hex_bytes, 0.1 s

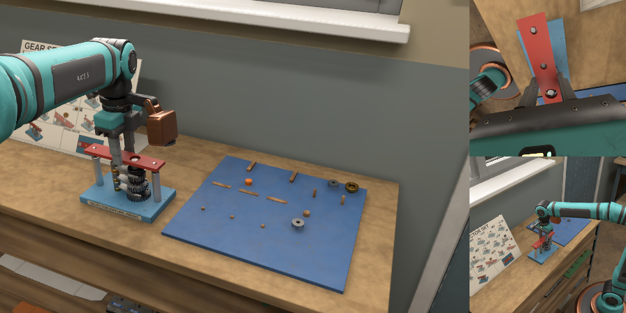R -242 490 797, -1 100 0, 37 1 93, 37. Base. Camera 619, 1 52 85, 100 -3 0

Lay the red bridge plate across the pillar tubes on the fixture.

80080281D7F97F8800C76800800800
